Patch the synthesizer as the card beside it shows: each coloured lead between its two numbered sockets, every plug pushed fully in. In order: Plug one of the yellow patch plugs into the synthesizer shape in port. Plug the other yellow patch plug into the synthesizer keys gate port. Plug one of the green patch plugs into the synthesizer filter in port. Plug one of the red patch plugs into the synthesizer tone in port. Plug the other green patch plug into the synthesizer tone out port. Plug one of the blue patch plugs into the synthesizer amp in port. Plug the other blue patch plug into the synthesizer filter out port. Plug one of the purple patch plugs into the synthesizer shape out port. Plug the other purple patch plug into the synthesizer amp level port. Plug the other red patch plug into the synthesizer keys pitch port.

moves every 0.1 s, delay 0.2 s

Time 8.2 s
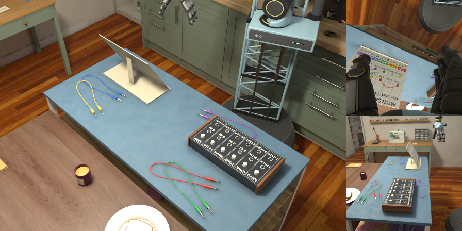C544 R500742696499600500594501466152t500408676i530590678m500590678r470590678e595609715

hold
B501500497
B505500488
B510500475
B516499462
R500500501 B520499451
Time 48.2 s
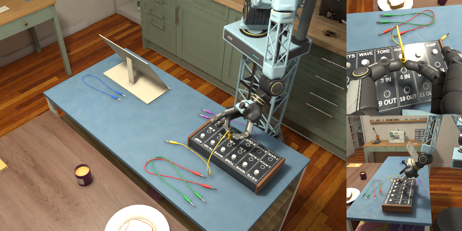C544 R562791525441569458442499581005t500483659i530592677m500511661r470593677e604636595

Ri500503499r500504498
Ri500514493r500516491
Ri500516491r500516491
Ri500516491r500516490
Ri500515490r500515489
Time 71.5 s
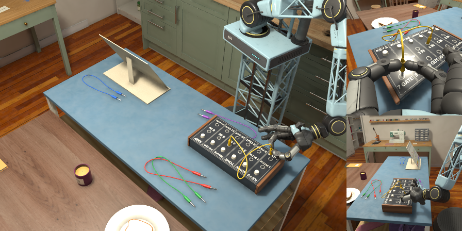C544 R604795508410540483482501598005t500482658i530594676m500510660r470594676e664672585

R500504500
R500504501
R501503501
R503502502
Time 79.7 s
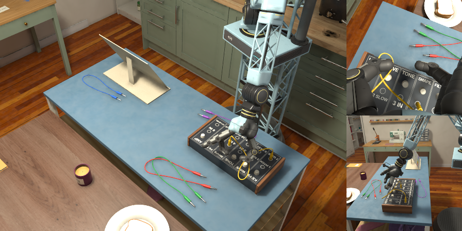C544 R559790491475581447407496537045t500465658i530625657m500533660r470625657e592640592

R469508491502486499500
R468509489502485499500
R464510489502484499500
R461512488502483499500
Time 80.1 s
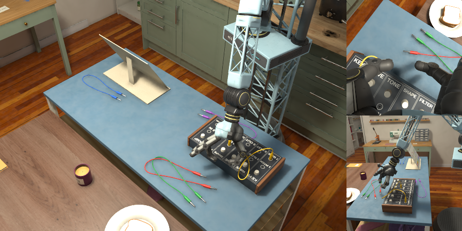C544 R547794487486583446402495518045t500465658i530625657m500533660r470625657e571644593

R460514487502482499500
R460516485502482500500
R462518485502483500500
R474523487502486500500
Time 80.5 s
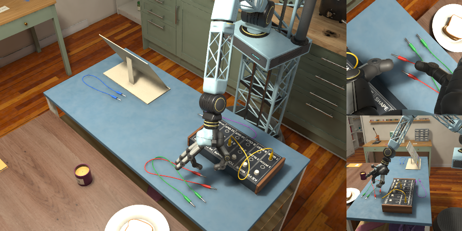C544 R529800481500585448401494490045t500465658i530625657m500533660r470625657e550655594

R485526489501491500500
R496522492
R499515495499499500500
R500506498
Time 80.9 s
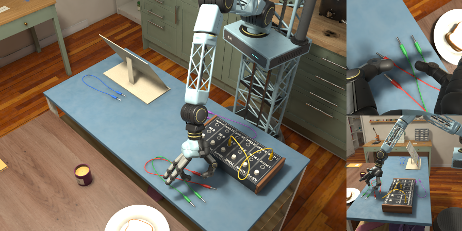C544 R524809477506586450402495479045t500465658i530625657m500533660r470625657e540668591

hold
hold
hold
hold
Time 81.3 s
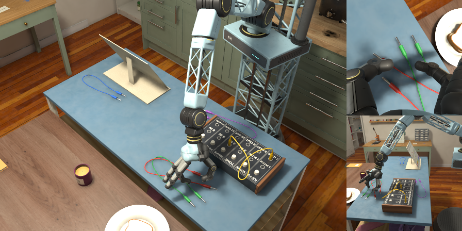C544 R524811477506586449402494479045t500465658i530625657m500533660r470625657e539669590

R500506493t500504500m500498500
R500512485500499500500t500507500m500495500
R501519481m500495500
R501521482t500505500m500495500
R501520489t500503500m500495500
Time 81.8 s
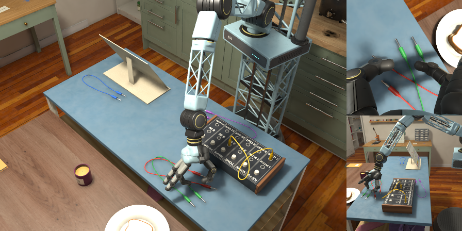C544 R524814473507586449403494478037t500469658i530625657m500530660r470625657e539675586

R499518495t500502500m500495500
R499513499t500503500m500495500
R500508500m500495500
R501504501t500504500m500495500
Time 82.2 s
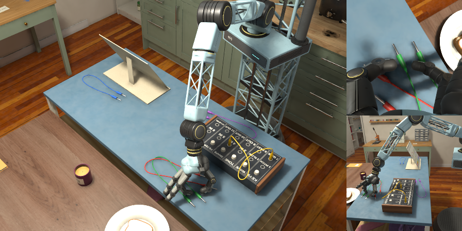C544 R524822469507586450403495478028t500473658i530625657m500524660r470625657e539682583

R501503501m500495500
Rt500504500m500495500
Rt500504500m500495500
Rt500504500m500495500
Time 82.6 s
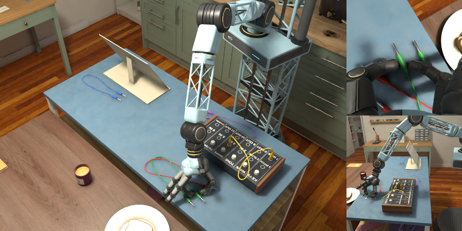C544 R524823468506586449403494478019t500476658i530625657m500518660r470626655e539682583

Rt500504500m500495500
Rt500500499m500499499
Rt500505497i500498502m500491495r500496503
Rt500510494i500494505m500483489r500494505
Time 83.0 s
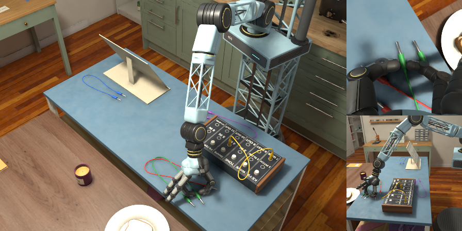C544 R524823469506586449403494478010t500480658i530625657m500513660r470626655e539682583

Rt500514492i500490508m500478486r500493506
R500502500500500499500m500480487r500492507
Rt500517491i500492506m500478487
R501501500t500517490i500492505m500478486
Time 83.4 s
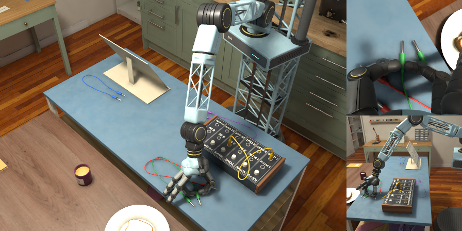C544 R524823469506586449403493478006t500481657i530617663m500510658r470625656e540682583

R502495500t500517490i500492505m500477486r500492506
R501486500502499498500i500492505m500477485
R501472499505497499500i500492505r500492506
R500461498509495501500i500492505m500476484r500492505
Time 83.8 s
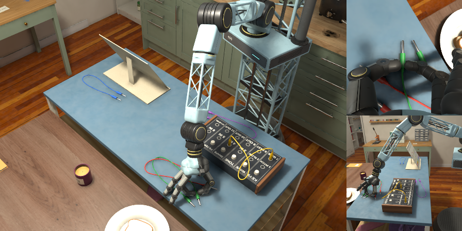C544 R524822469506586449403493477005t500482658i530608669m500510660r470620660e541680583

R501457500514493503500t500515490i500493504m500479486r500492505
R502456502516492504500t500517489m500476484r500492505
R504459509517491505500
R506463517517491506500r500495503
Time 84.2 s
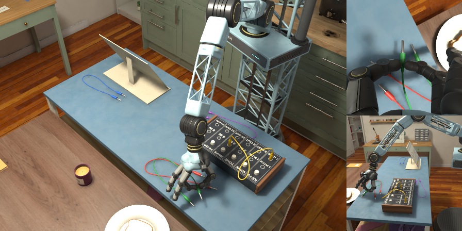C544 R524807469507592463405495469005t500482658i530599675m500510660r470610667e554672580

R509467524517491506500i500499500r500495503
R512472528517491506500
R513476531517491507500i500499500r500496503
R514479533517491508500i500498501r500496503
